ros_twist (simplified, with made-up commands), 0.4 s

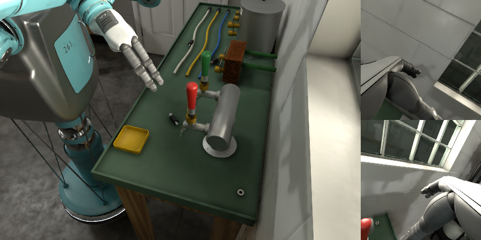R 421 -279 396, 47 -5 -88, 36 -90 25, 96, tips 15 -12 123, 21 106 124, 4 106 125. L 486 -3 551, 36 -86 -35, -92 -38 -1, 96, tips 15 12 123, 21 -106 124, 4 -106 125. Base. Camera 507 -698 704, -4 68 -74, 100 4 -2

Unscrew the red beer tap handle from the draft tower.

right_twist: {linear: {x: 0.000, y: 0.000, z: 0.000}, angular: {x: 0.00, y: 0.00, z: 0.00}}
right_gripper: {position: 0.096}
right_thumb: {thumb_x: 0.000, thumb_y: 0.000, thumb_z: 0.000}
right_index: {index_x: 0.000, index_y: 0.000, index_z: 0.000}
right_middle: {middle_x: 0.000, middle_y: 0.000, middle_z: 0.000}
left_twist: {linear: {x: 0.000, y: 0.000, z: 0.000}, angular: {x: 0.00, y: 0.00, z: 0.00}}
left_gripper: {position: 0.096}
left_thumb: {thumb_x: 0.000, thumb_y: 0.000, thumb_z: 0.000}
left_index: {index_x: 0.000, index_y: 0.000, index_z: 0.000}
left_middle: {middle_x: 0.000, middle_y: 0.000, middle_z: 0.000}
cmd_vel: {linear: {x: 0.134, y: 0.119}, angular: {z: 0.001}}
